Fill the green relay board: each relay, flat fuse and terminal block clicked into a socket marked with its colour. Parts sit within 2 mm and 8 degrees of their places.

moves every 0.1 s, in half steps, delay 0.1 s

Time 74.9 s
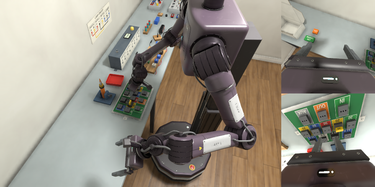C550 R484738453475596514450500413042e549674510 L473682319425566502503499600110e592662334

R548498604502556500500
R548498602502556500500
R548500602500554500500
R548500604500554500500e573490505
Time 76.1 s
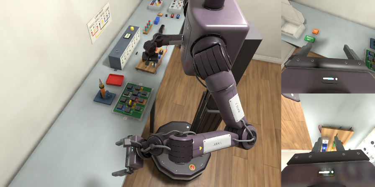C550 R516738521507596528402500522042e597672503 L473682319425566502503499600110e592662334

R533534571502530502500
R518532544502514502500
R508526517500504500500e495494531
R504514504e494496523
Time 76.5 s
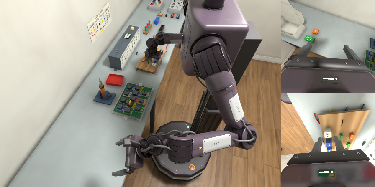C550 R522745533511596526408500540042e599671502 L473682319425566502503499600110e592662334

R502504500e499498508
Re502500500
hold
hold
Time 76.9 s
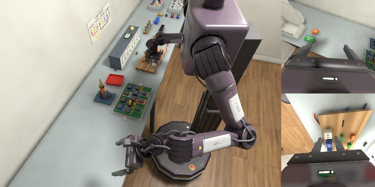C550 R523746533512596526408500540042e598671505 L473682319425566502503499600110e592662334

hold
hold
hold
R500500500
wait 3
R500510500
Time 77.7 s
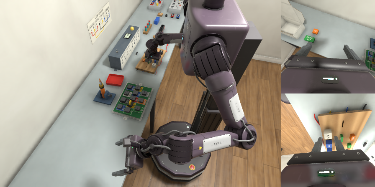C550 R522746533512596526408500540042e598671505 L473682319425566502503499600110e592662334

R500522500
R502528502502500500500
R502528500
R502522500
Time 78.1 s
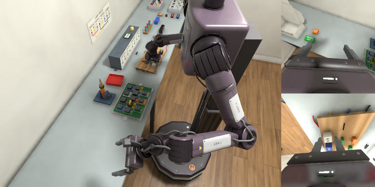C550 R522751533512595527408500540042e597670509 L473682319425566502503499600110e592662334

R500514500
hold
R502500500
R502500500500500500474
hold
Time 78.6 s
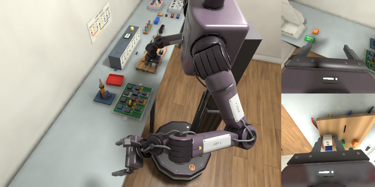C550 R522754533512595527408500540042e596669512 L473682319425566502503499600110e592662334

hold
hold
hold
hold
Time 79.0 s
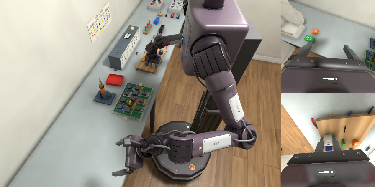C550 R522754533512595527408500540027e596669512 L473682319425566502503499600110e592662334

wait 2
R502480500
R500458498498496502500
R491444487500478500500
R479440474502458500500
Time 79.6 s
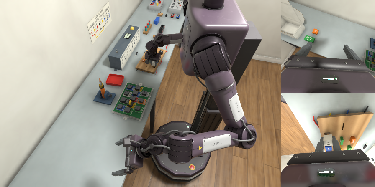C550 R521748532510596527407500536027e598670508 L473682319425566502503499600110e592662334

R473452466500448500500
R470470465500444500500
R468484463500442500500e485482556
R466488461498440500500e476478563
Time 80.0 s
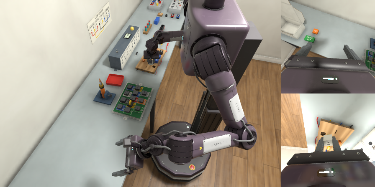C550 R515739525498595530400500496027e599668512 L473682319425566502503499600110e592662334

R466490459498440500500e474476561
R468494457500442500500e468472561
R468496457500442500500
R466496457498440500500
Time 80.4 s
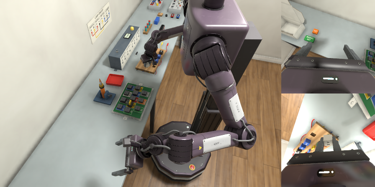C550 R507737515486595526412500452027e593662526 L473682319425566502503499600110e592662334

R468498457498440500500
R468500457500442500500
R468500455500442500500
R470498455498440500500
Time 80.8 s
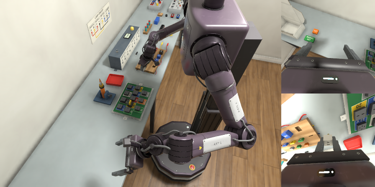C550 R499737506476596517443501418027e584657536 L473682319425566502503499600110e592662334

R470498455498440502500e460488520
R470498455500442502500e459494512
R472498457500442500500
R472500455498440500500
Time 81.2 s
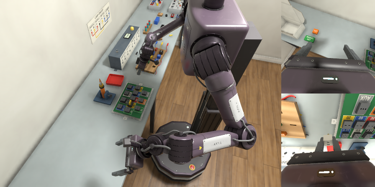C550 R492737495470595505486500401027e575655540 L473681319425566502503499600110e592662334

R472500455498440500500
R472498455500442500500
R473498454500442500500
R473500454500440500500
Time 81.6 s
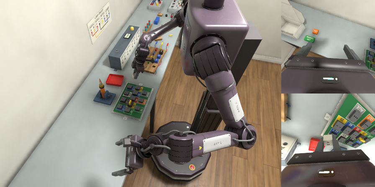C550 R485737485472595491531500405027e567657538 L473682319425566502503499600110e592662334

R473500454500440500500
R473500454500442500500
R474504456500442500500
R474506456500442500500
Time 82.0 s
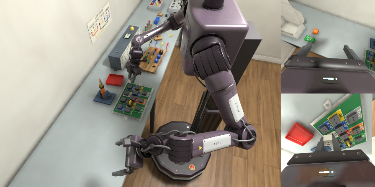C550 R478738475479596479570500429027e555660534 L473682319425566502503499600110e592662334

R473512454500442500500
R472520455500446500500
R479528466500464500500
R488534481500484500500
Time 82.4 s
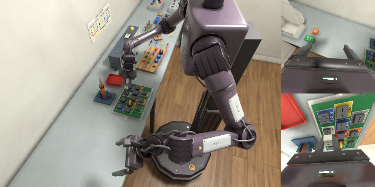C550 R471742465490596472593500464027e542662526 L473682319425566502503499600110e592662334

R497528492
R502518500498500502500
R504508502
hold
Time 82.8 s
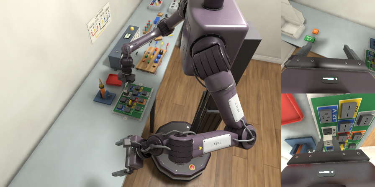C550 R471747463491595472595500468027e539663523 L473682319425566502503499600110e593662334

hold
hold
R502500502
R502504502502500500500
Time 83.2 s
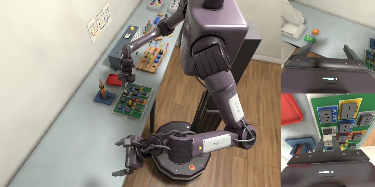C550 R470747463490595471595500468027e539663523 L473682319425566502503499600110e592662334

R502506502
R500508502
R500518502
R502524502
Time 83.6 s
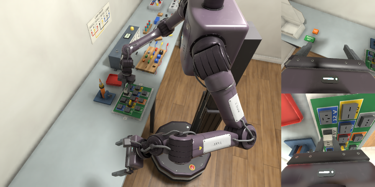C550 R471749463491596472595500468027e538664522 L473682319425566502503499600110e592662334

R502532502
R502540502
R502540502
R502530502
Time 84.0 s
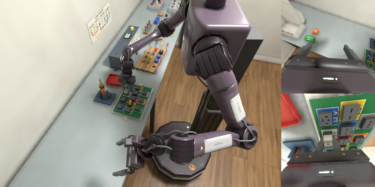C550 R471751463490595472595500468027e538664521 L474681319425566502503499600110e592662334

R502518502
R502504502
R502498502
R500496500
